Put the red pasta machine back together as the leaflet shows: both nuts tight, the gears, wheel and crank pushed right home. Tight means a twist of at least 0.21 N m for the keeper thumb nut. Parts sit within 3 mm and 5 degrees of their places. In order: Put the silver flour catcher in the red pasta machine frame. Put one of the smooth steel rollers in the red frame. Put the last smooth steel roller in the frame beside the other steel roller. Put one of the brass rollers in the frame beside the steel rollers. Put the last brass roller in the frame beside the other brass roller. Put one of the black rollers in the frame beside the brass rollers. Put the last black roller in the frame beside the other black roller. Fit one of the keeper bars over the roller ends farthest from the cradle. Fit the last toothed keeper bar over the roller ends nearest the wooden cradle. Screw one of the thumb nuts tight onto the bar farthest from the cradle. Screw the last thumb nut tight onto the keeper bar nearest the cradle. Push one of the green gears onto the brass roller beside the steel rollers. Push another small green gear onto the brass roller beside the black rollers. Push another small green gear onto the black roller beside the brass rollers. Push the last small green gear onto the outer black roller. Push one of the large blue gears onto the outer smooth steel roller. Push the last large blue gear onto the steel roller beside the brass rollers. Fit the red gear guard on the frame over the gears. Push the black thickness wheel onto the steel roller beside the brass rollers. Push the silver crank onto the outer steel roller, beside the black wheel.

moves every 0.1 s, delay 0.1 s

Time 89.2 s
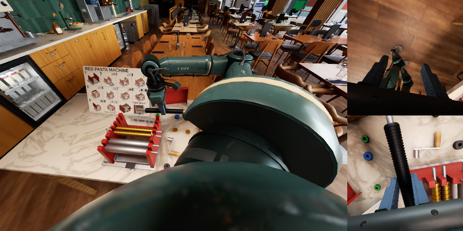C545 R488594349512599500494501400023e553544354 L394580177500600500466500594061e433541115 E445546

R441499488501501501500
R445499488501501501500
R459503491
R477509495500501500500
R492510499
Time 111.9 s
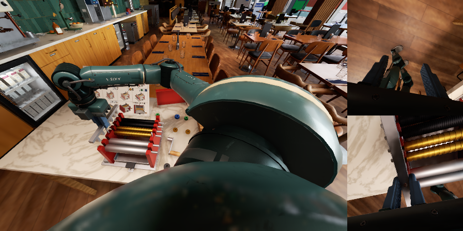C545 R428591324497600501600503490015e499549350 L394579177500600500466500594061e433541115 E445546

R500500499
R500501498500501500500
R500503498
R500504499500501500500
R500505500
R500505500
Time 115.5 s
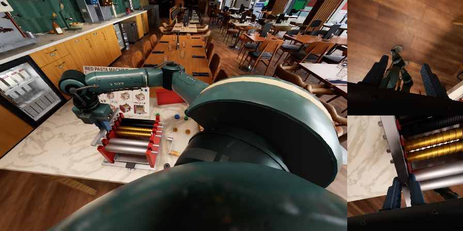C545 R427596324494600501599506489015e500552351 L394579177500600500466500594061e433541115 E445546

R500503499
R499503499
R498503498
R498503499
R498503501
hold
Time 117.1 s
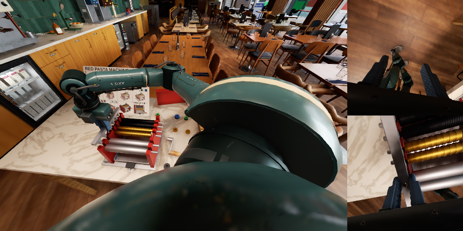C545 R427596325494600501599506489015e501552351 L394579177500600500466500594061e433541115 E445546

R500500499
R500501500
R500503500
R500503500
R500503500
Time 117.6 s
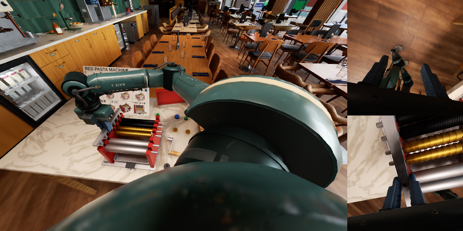C545 R428598325495600501599505489015e501552351 L394579177500600500466500594061e433541115 E445546

R499503499500500501500
R499503499
R500503500
R500503500500500500500
R500503500501500500500
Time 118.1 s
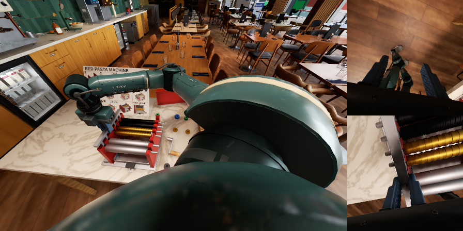C545 R428600325494600502599506489015e501553351 L394579177500600500466500594061e433541115 E445546

R500503500
R500503500
R500503500
R500503501
R500503501
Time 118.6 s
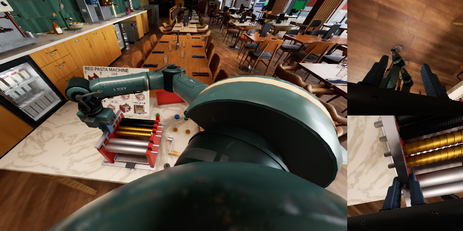C545 R428602325494600502599506489015e501554350 L394579177500600500466500594061e433541115 E445546

R500504500
R500505500
hold
hold
R500505500500500499500
R500504500
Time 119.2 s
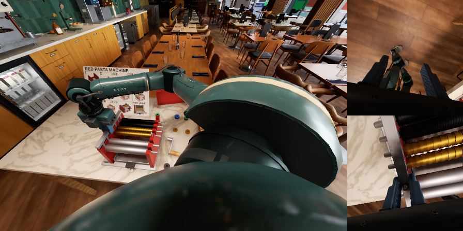C545 R427602325494600502599506489015e501554351 L394579177500600500466500594061e433541115 E445546

hold
R501503500500500499500
R500500500500500500500
hold
hold
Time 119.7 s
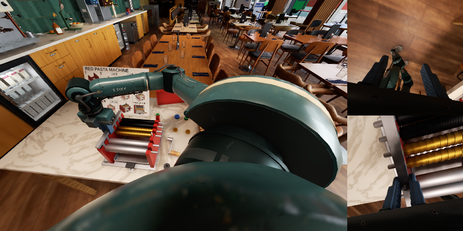C545 R428602325495600502599505489015e501554350 L394579177500600500466500594061e433541115 E445546

hold
hold
hold
R499502500500500498500
R499503500499500497500
R499505500
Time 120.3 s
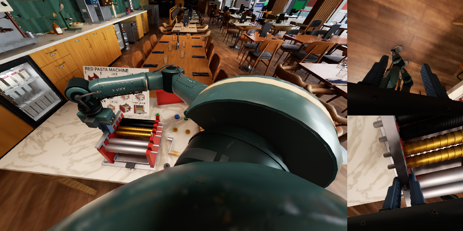C545 R427602325497600501599503489015e500554350 L394579177500600500466500594061e433541115 E445546

R499506500
hold
R499500500
hold
hold
hold
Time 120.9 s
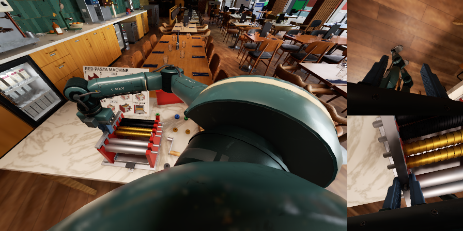C545 R428602325498600501599502489015e500554350 L394579177500600500466500594061e433541115 E445546

hold
hold
R499501500500500500515
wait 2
R499500500
R500495500
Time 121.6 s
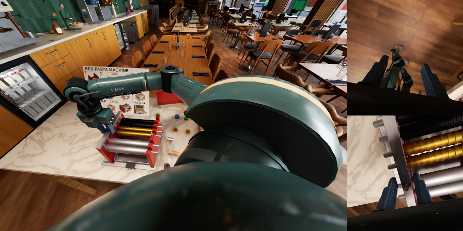C545 R427602325498600501599502489030e500554350 L394579177500600500466500594061e433541115 E445546

R500485500
R501475500
R503470501
R514472504500499500505
R531480509
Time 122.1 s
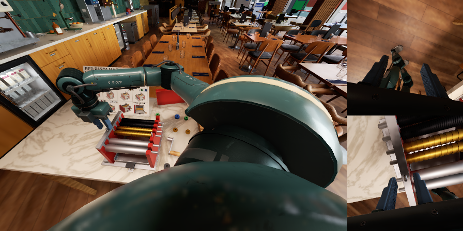C545 R428593325498600501599503489030e499550351 L394579177500600500466500594061e433541115 E445546

R545487513499499500507
R553492515499498499500
R555494516499497499506
R556494515
R556494515499498499505
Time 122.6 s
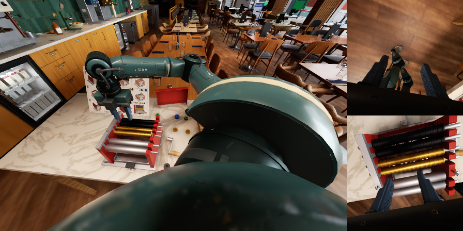C545 R448586331498600501600503492045e522547357 L394579177500600500466500594061e433541115 E445546

R557495515
R556495515499498499503
R557494515499497499500
R556494516
R556494516500498499500
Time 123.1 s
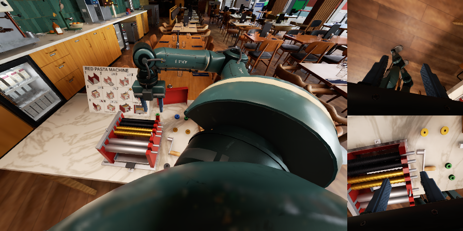C545 R482583340498600500600502497055e556541353 L394579177500600500466500594061e433541115 E445546

R555494514499498499504
R551495513499498499500
R542496511
R531497508500499499500e523494477
R519498505
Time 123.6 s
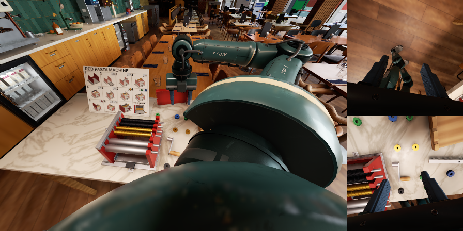C545 R509581348499600500600501500059e583531336 L394579177500600500466500594061e433541115 E445546

R508499503
hold
hold
hold
hold
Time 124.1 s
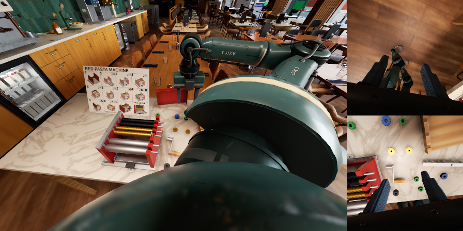C545 R514580350500600500600500500059e587531332 L394579177500600500466500594061e433541115 E445546

B499500498
B497499491
B494499480
B491498468
B488498457
B485498447
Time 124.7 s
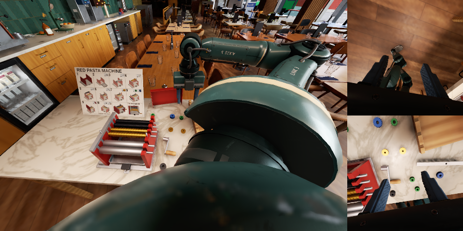C545 R514580350500600500600500500059e587531332 L394579177500600500466500594061e433541115 E445546

B482497439
B480497433
B478497428
B477497424
B477497421
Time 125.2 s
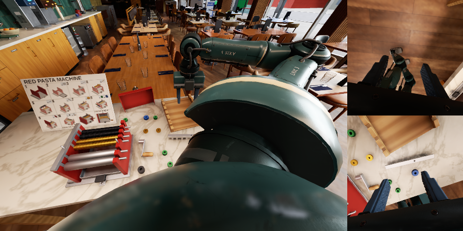C545 R514580350500600500600500500059e587531332 L394579177500600500466500594061e433541115 E445546

B477497421
B477497423
B478497427
B480497432
B482498438
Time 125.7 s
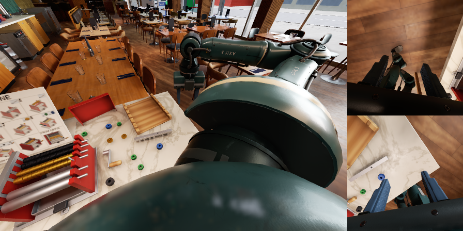C545 R514580350500600500600500500059e587531332 L394579177500600500466500594061e433541115 E445546

B485498446
B487498455
B490498466
B493499477
B497499488
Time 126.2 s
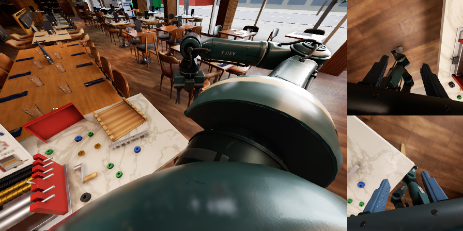C545 R514580350500600500600500500059e587531332 L394579177500600500466500594061e433541115 E445546

B499499493
B500497489
B501495478
B501492465
B500490455
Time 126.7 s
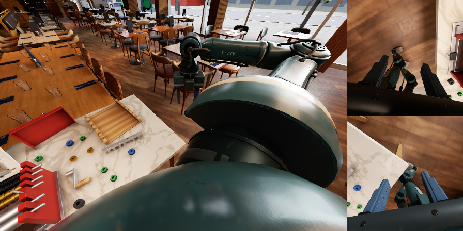C545 R514580350500600500600500500059e587531333 L394579177500600500466500594061e433541115 E445546

B500487446
B500486438
B501484431
B501483426
B500482423
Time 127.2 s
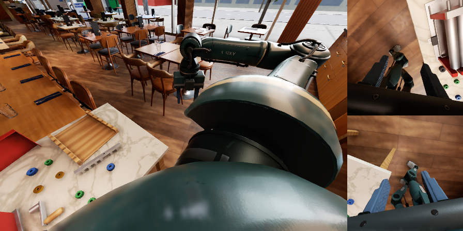C545 R514580350500600500600500500059e587531332 L394579177500600500466500594061e433541115 E445546

B500482421
B500483422
B500483424
B500484428
B501485433
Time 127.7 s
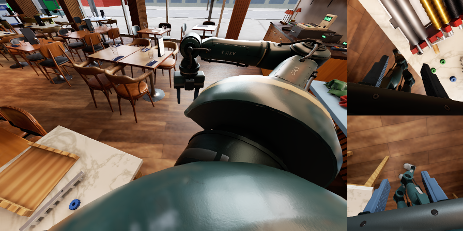C545 R514580350500600500600500500059e587531332 L394579177500600500466500594061e433541115 E445546

B501486440
B500488449
B500491458
B500493469
B501496480
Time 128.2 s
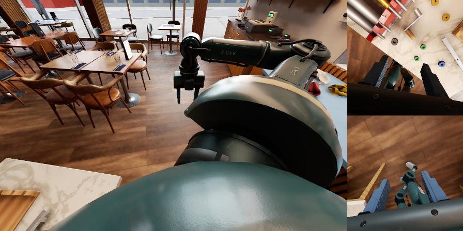C545 R514580350500600500600500500059e587531332 L394579177500600500466500594061e433541115 E445546

B500498491
hold
hold
hold
hold
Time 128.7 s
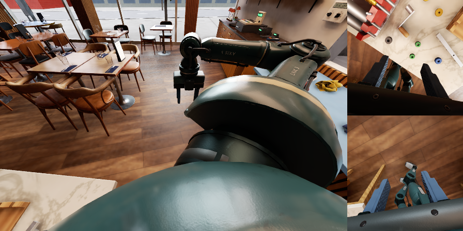C545 R514580350500600500600500500059e587531332 L394579177500600500466500594061e433541115 E445546

E501500
E511500
E532500
E560500
E590500
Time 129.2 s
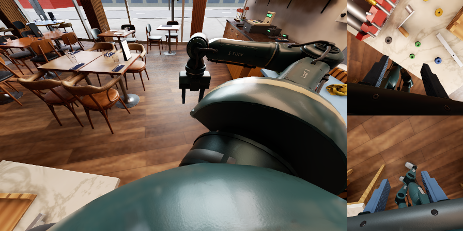C545 R522580348500600500600500493059e594531326 L391579185500600500473500596061e425541120 E449546

E617500
E639500
E656500
E666500
E668500
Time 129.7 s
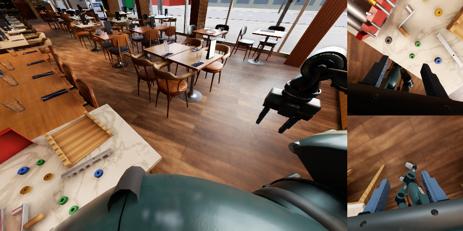C545 R592580309500600500573500432059e634531246 L387579265500600500539500592061e373541193 E488546

E663500
E651500
E633500
E608500
E579500
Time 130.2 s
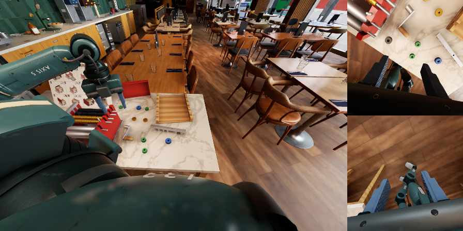C545 R621580216500600500499500400059e602531143 L450579338500600500594500533061e387541300 E536546

E547500
hold
hold
hold
hold
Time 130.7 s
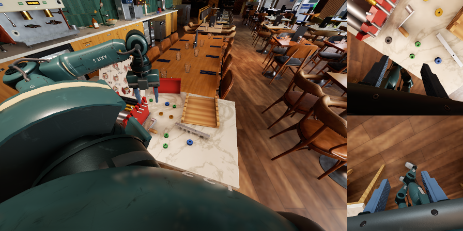C545 R615580191500600500477500403059e581531123 L475579347500600500599500512061e405541323 E548546

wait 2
L504503500500492501497
L509506501500482501500
L514510502499471502500
L518512502499462502496
L521514502499456503500
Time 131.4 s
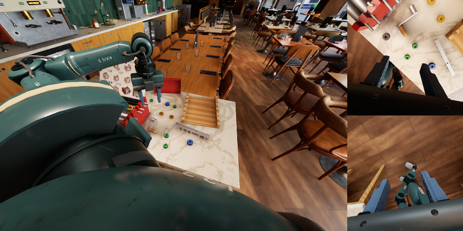C545 R615580191500600500477500403059e581531123 L478582347499600499593501536058e408539327 E548546

L523516502499452503497
L523516502499451503500
L523515502499452503500
L523515502500452503500
L523516502500451503495
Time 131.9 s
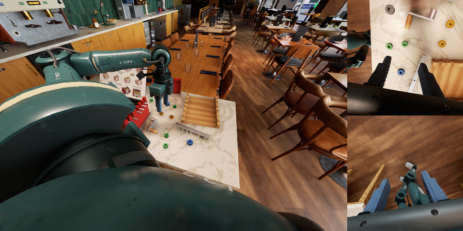C545 R615580191500600500477500403059e581531123 L490590348496600495533506594051e418537337 E548546

L523516502500451504500
Re500500501 L523515502500452505500e524498515
L523515501501452506500e525497514
L523515502501452506495
L523516502501452506500
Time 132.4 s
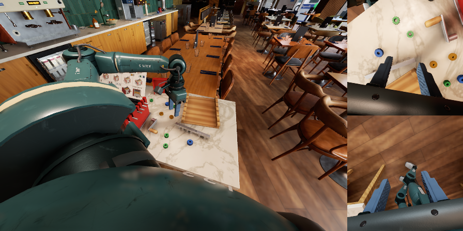C545 R615580191500600500477500403059e581531123 L502598349495599491446505584046e431537345 E548546

L523516502501452506500
L523515501502452507500
L523515501502452507500
L523515502502452508500e527501508
L523516502502452508497
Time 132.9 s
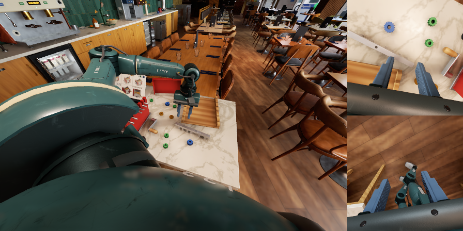C545 R615580191500600500477500403059e581531123 L515607350493599487401494510041e445539351 E548546

L524515502503452508500
L522515502503453508500
L521514502502456508500
L519513501501461507500
L515509501501471505500
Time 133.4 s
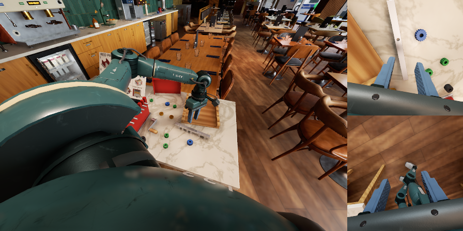C545 R615580191500600500477500403059e581531123 L527616351490598483430481431038e460542354 E548546

L509506501501481503500
L504503500501490502500
hold
hold
hold
